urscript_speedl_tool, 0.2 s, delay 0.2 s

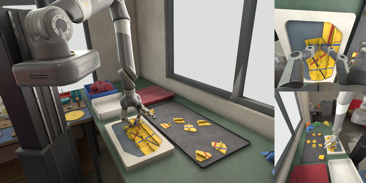R -68 508 833, 0 100 0, 91 0 41, 7, tips 0 -17 175, 30 122 159, 0 12 178, -30 121 160. Base. Camera 560, -3 36 93, 100 8 0

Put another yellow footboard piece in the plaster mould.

speedl(in_tool([0.074, 0.082, -0.111, -0.01, 0.01, 0.17]), a=5)
rq_move(221)
set_thumb([0.000, 0.000, 0.000])
set_index([0.000, 0.000, 0.000])
set_middle([0.000, 0.000, 0.000])
set_ring([0.000, 0.000, 0.000])
set_base([0.000, 0.000, 0.00])
